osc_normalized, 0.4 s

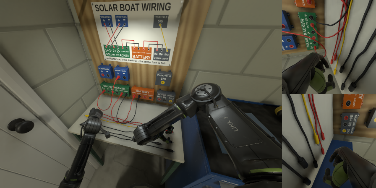R 366 -182 55, -24 -74 -62, 95 -31 0, 11, tips 18 29 106, 17 65 108, 6 44 74, -10 40 66, -21 39 59. L 506 313 55, 25 73 -63, -94 33 0, 11, tips 18 -28 106, 18 -65 108, 6 -44 74, -10 -41 65, -22 -39 59. Base. Head -2 39. Camera 108 -2 584, 77 -3 -63, -3 -100 0

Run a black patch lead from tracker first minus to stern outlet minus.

[-0.017, -0.010, -0.111, -0.002, 0.002, -0.084, 0.78, 0.000, 0.000, 0.000, 0.000, 0.000, 0.000, 0.000, 0.000, 0.000, 0.000, 0.000, 0.000, 0.000, 0.000, 0.000, 0.015, 0.004, -0.224, -0.002, 0.000, -0.027, 0.77, 0.000, 0.000, 0.000, 0.000, 0.000, 0.000, 0.000, 0.000, 0.000, 0.000, 0.000, 0.000, 0.000, 0.000, 0.000, 0.000, 0.000, 0.000, 0.000, 0.000]
